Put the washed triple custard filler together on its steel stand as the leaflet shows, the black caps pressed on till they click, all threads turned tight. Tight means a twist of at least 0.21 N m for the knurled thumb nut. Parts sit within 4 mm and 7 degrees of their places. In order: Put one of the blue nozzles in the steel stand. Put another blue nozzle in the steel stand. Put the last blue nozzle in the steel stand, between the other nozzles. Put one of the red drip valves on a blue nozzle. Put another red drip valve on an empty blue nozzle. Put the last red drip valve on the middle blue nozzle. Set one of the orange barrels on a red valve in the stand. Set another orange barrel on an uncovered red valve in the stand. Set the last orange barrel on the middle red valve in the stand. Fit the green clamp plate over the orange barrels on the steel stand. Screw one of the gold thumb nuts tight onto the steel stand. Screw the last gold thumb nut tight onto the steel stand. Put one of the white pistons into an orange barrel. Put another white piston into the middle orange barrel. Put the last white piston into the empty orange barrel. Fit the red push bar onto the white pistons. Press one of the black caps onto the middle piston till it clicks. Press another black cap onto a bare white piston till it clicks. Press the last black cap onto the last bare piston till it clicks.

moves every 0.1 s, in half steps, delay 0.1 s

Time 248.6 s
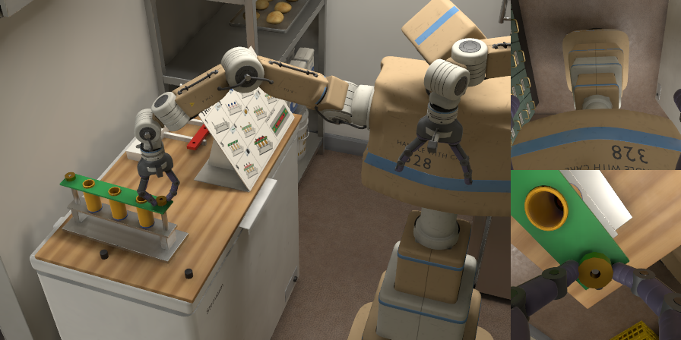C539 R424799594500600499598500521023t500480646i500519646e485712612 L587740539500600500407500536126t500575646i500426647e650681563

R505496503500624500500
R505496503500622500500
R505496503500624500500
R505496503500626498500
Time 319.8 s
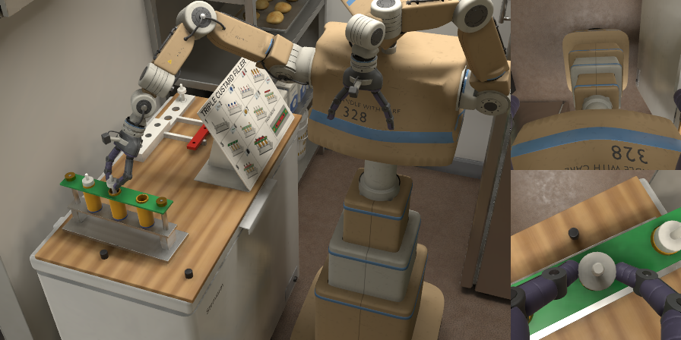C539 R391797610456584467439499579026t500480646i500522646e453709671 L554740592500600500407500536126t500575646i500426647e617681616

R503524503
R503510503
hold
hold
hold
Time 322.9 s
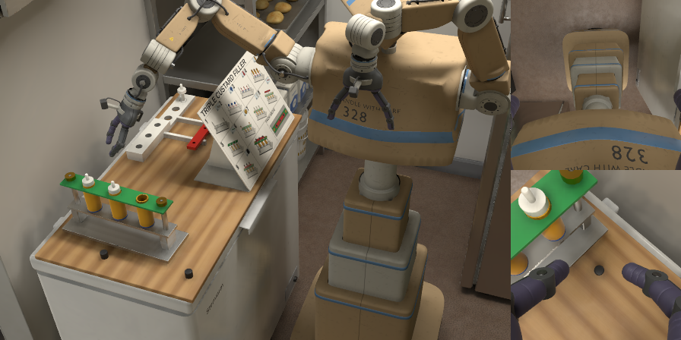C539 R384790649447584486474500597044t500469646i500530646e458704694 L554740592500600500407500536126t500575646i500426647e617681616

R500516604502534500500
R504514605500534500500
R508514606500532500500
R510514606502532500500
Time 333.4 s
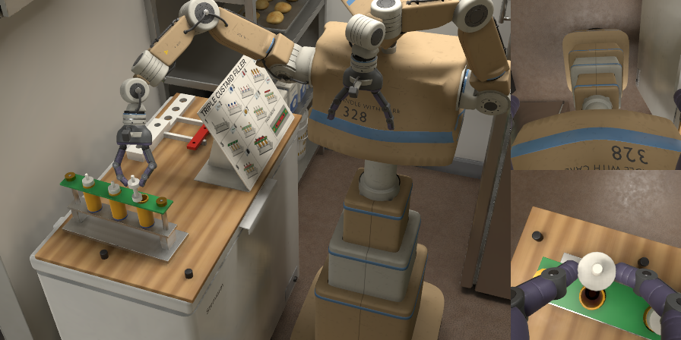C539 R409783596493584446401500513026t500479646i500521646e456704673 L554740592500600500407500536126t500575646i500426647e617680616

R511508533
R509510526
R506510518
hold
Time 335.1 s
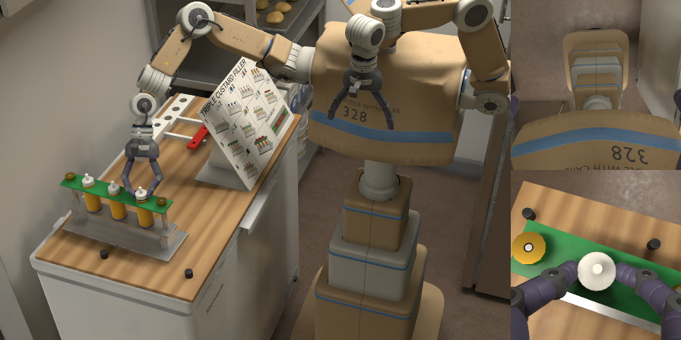C539 R410800602493584446401500513026t500479645i500521646e452710675 L554740592500600500407500536126t500575646i500426647e617680616

R503498503
hold
Rt500510497i500485496
Rt500503499i500495499
Rt500499500i500501500
Rt500497500i500503500
Rt500495500i500505500
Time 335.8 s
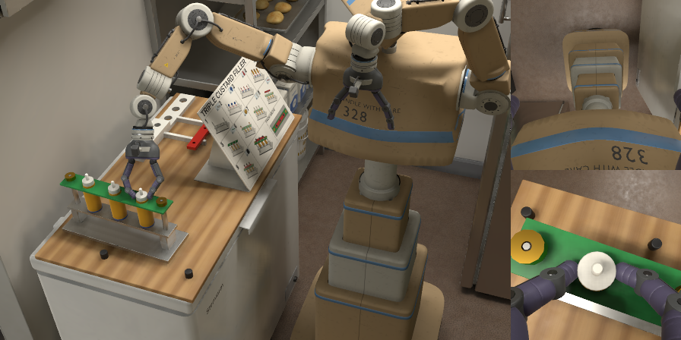C539 R411800602493584446401500513030t500477646i500523646e452710675 L554740592500600500407500536126t500575646i500426647e617681616

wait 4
Rt500499500
hold
Rt500499500
Rt500499500
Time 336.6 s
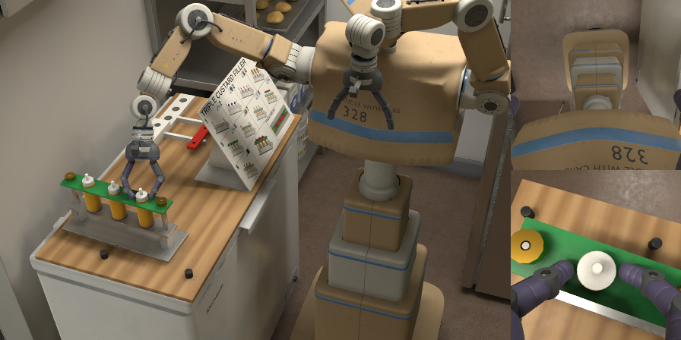C539 R411800602493584446401500513038t500472646i500527646e452710675 L554740592500600500407500536126t500575646i500426647e617680616

R504492501t500497500i500503500
R504476501t500497500
R503456503
R503436503
R503426505500504502500
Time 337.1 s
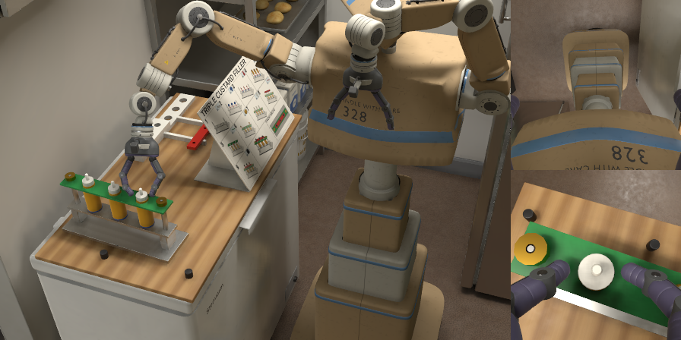C539 R411795602493584446401500513044t500470646i500530646e454706676 L554740592500600500407500536126t500575646i500426647e617680616

R502444521502518500500
R500470539506532499500
R497500559509550496500e518480522
R497516569509562496500e510492529
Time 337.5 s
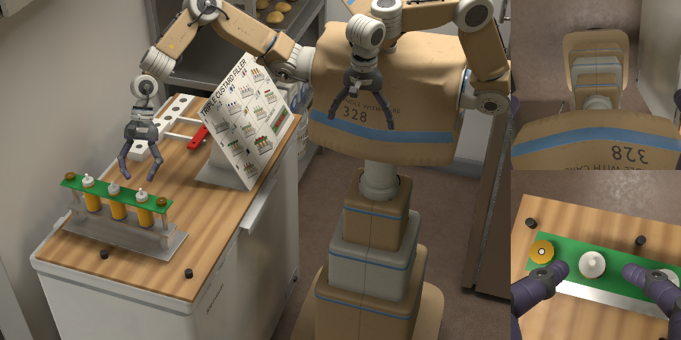C539 R410786607484585449404499529044t500469646i500530646e459700681 L554740592500600500407500536126t500575646i500426647e617681616

R499524578511566494500e504498528
R502524576511566494500e500504520
R503526579510568492500e497506514
R506526577508568492500e497504503
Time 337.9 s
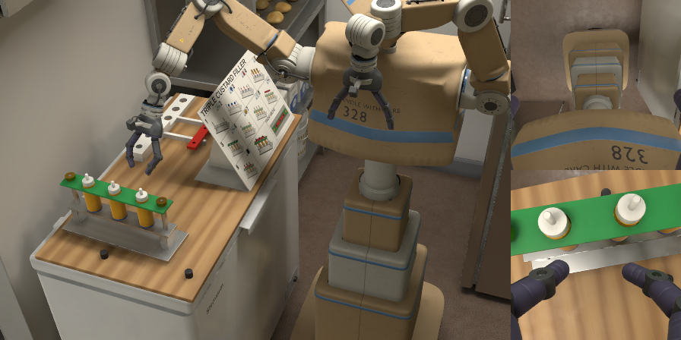C539 R409791623468589467428500569044t500469646i500530646e460700687 L554740592500600500407500536126t500575646i500426647e617681616

R507526579508568492500
R509526580508566490500
R511526580506566489500
R513526581505568489500
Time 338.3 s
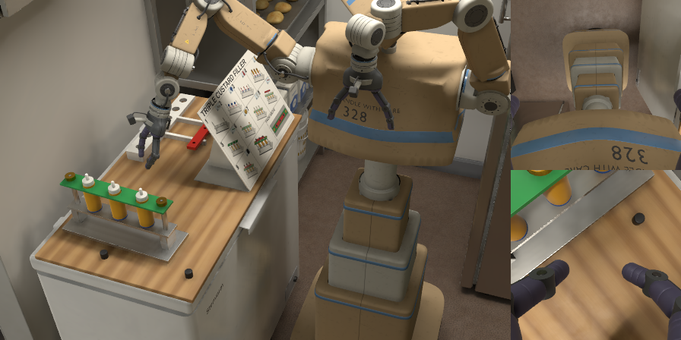C539 R410797640464592488469500595044t500469646i500530646e460700687 L554740592500600500407500536126t500575646i500426647e617681616

R515526581503568488500
R519526584501566488500
R520524586498566489500
R524524587498568489500
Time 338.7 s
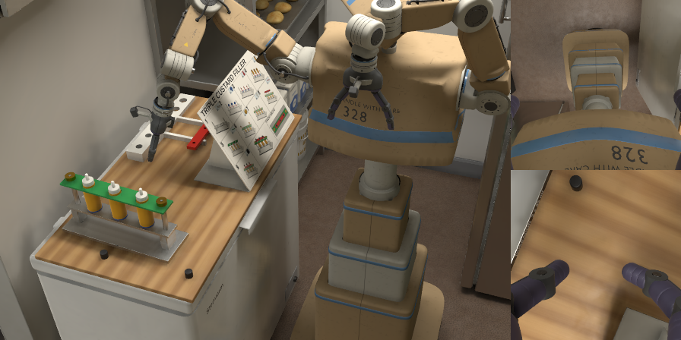C539 R412804657470595505517500599044t500469646i500530646e459703691 L554740592500600500407500536126t500575646i500426647e617681616

R526526586496568489500
R528526588496566491500
R530526588494566490500
R533524591494568490500
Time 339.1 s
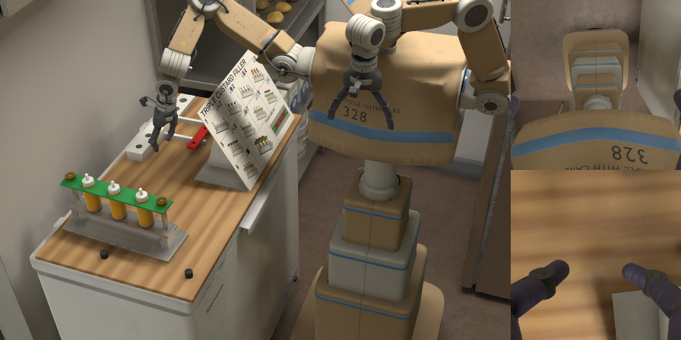C539 R418810676482597513561500579044t500469646i500530646e459706700 L554740592500600500407500536126t500575646i500426647e617681616

R534524589492566492500
R539526592491566494500
R541524593491564496500
R545524596491566496500
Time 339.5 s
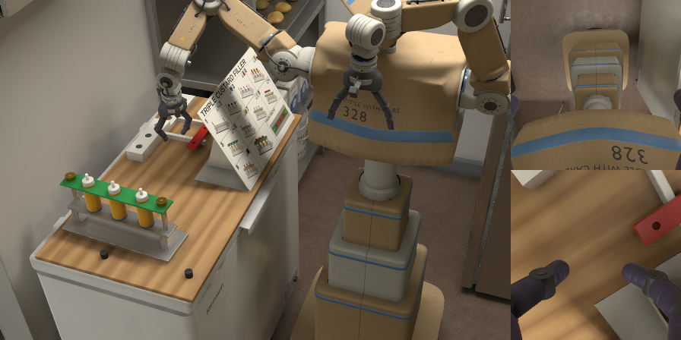C539 R425816695494599513591500542044t500469646i500530646e463708711 L554740592500600500407500536126t500575646i500426647e617681616

R549526597488568497500
R551526595490566498500e533502544
R555526596490566500500e536504543
R553522593489562502500
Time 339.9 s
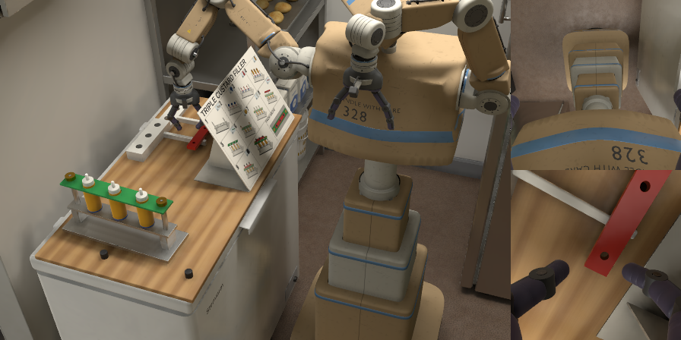C539 R435822714500600506600500495044t500469646i500530646e471708721 L554740592500600500407500536126t500575646i500426647e617681616

R543518575491550502500
R532512552496534501500
R517504526498518500500
hold
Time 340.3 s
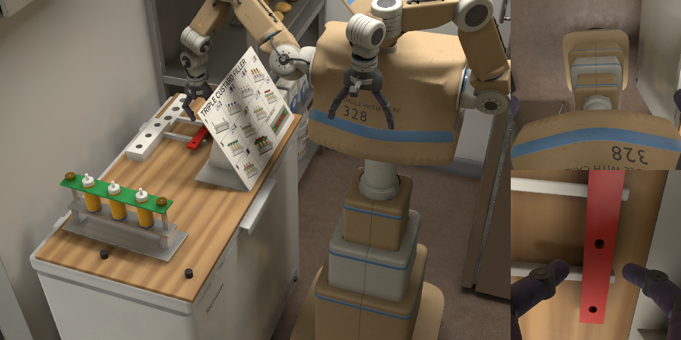C539 R443826728500600500593500463044t500469646i500530646e477710728 L554740592500600500407500536126t500575646i500426647e617681616

hold
hold
hold
hold
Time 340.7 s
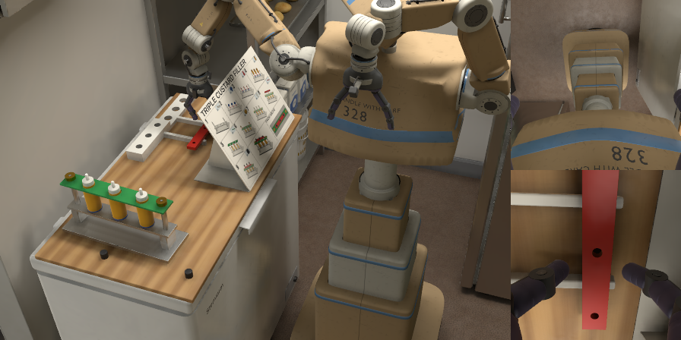C539 R443826728500600500593500462044t500469646i500530646e477710728 L554740592500600500407500536126t500575646i500426647e617681616

R504508501
R504522501
R504532501500498502500
R503536503
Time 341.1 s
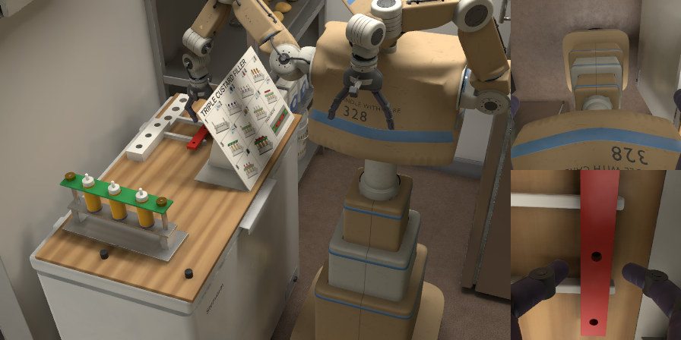C539 R443830728500600500593500463044t500469646i500530646e476713729 L554740592500600500407500536126t500575646i500426647e617681616

R504534501
R504526501
R504512501
R502502500
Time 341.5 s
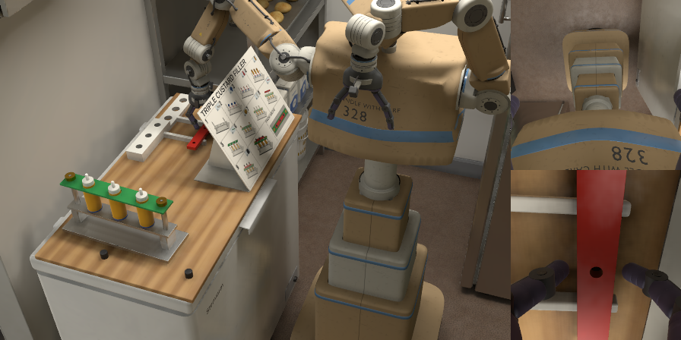C539 R443837728500600500593500463044t500469646i500530646e473718730 L554740592500600500407500536126t500575646i500426647e617681616

hold
hold
Rt500504500i500495500
hold
Rt500504500
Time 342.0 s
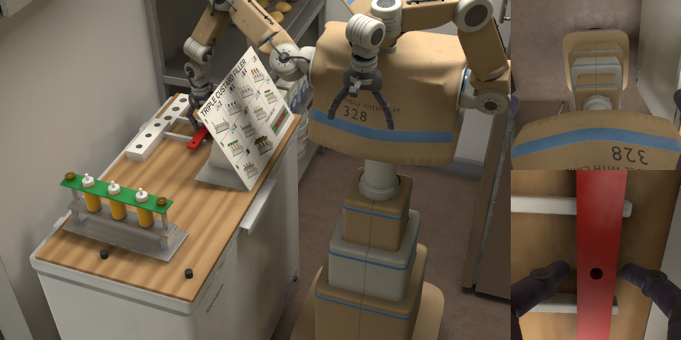C539 R443837728500600500593500463038t500472646i500527646e473718730 L554740592500600500407500536126t500575646i500426647e617681616

Rt500504500i500496500
Rt500504500i500496500
Rt500504500i500496500
Rt500504500i500496500
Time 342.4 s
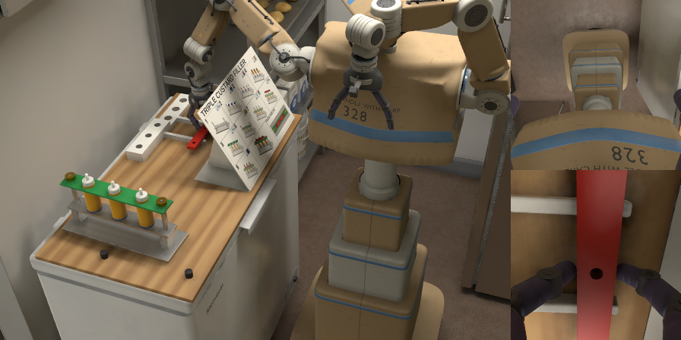C539 R443837728500600500593500463030t500477646i500523647e473718730 L554740592500600500407500536126t500575646i500426647e617681616

Rt500499500i500499500
Rt500506498i500490497
Rt500512496i500480493
Rt500517494i500475490
hold
Rt500518494i500475490
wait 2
R504478501
R502458500
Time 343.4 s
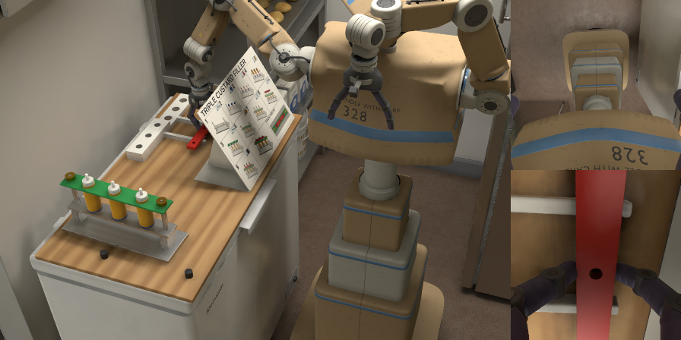C539 R443836728500600500593500463026t500479646i500521646e474717729 L554740592500600500407500536126t500575646i500426647e617681616

R493440496500490500500
R483430492500478500500
R470434487500466500500
R461444483500458500500
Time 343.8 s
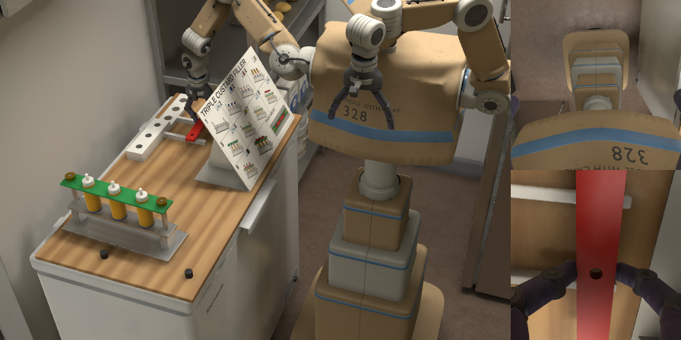C539 R440824727499600500596501473026t500479646i500521646e476708725 L554740592500600500407500536126t500575646i500426647e617681616

R457452482500454500500
R457454482500452500500
R459454481500452500500
R459454481500454500500
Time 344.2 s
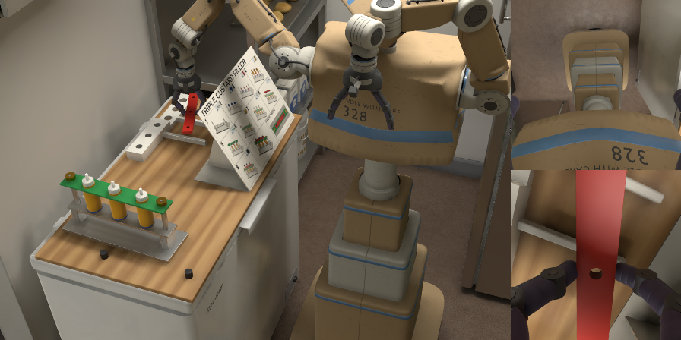C539 R431814723500600501600500506026t500479646i500521646e473703719 L554740592500600500407500536126t500575646i500426647e617681616

R461454483500454500500
R461456483500454500500
R461454481500452500500
R461454481500454500500
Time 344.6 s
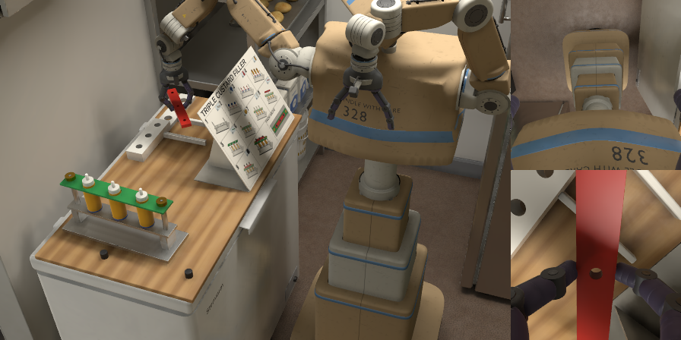C539 R422806719500600501592500539026t500479646i500521646e470700711 L554740592500600500407500536126t500575646i500426647e617681616

R463454482498454502500
R463456482498454502500
R463454482500452500500
R463454480500454500500
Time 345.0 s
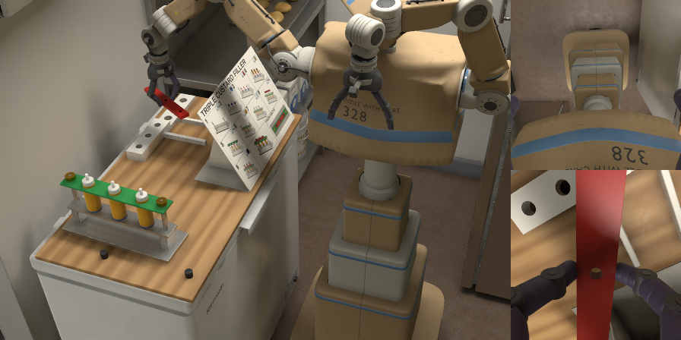C539 R413797715500600500574500568026t500479646i500521646e467698704 L554740592500600500407500536126t500575646i500426647e617681616

R465454480500454500500
R469458483500458502500
R476466487500466502500
R484476490500476500500
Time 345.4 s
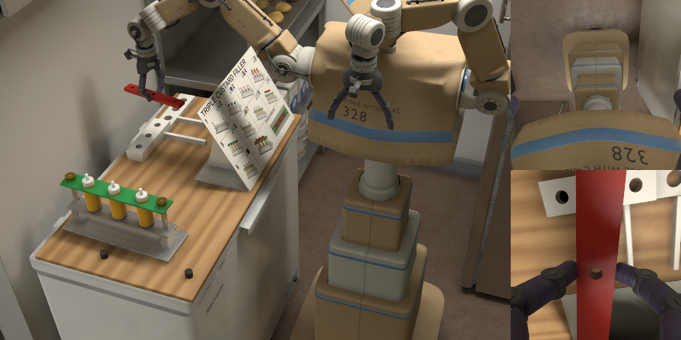C539 R406788711500600500549500587026t500479646i500521646e465698698 L554740592500600500407500536126t500575646i500426647e617681616

R493486496500488500500
R500492500
hold
hold
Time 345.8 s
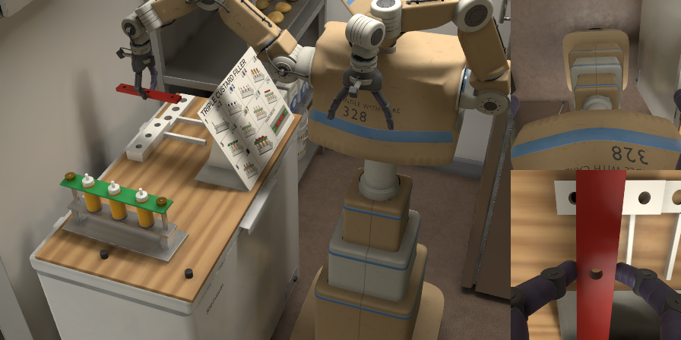C539 R404786710500600500541500591026t500479646i500521646e464698696 L554740592500600500407500536126t500575646i500426647e617681616

hold
hold
B501500500
B505501500
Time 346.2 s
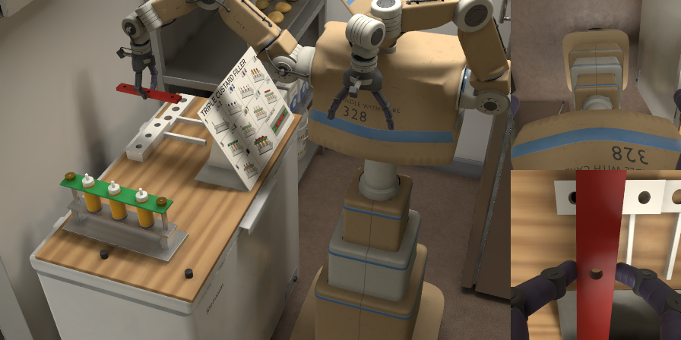C539 R404786710500600500542500591026t500479646i500521646e464698696 L554740592500600500407500536126t500575646i500426647e617681616

B512503500
B518505500
B524506500
R503496497 B530508500
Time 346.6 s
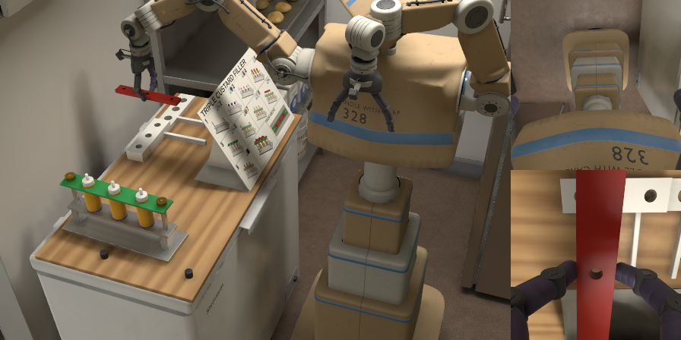C539 R404786704500600500542500591026t500479646i500521646e464698689 L554740587500600500407500536126t500575646i500426647e616681608

B535510500
B540511500
B544512500
B547513500
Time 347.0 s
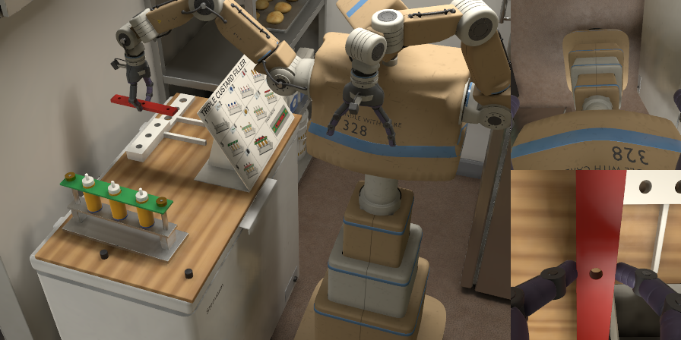C539 R402786689500600500542500591026t500479646i500521646e462698672 L552740571500600500407500536126t500575646i500426647e614681592

B550513500
B552514500
B552514500
B553514500
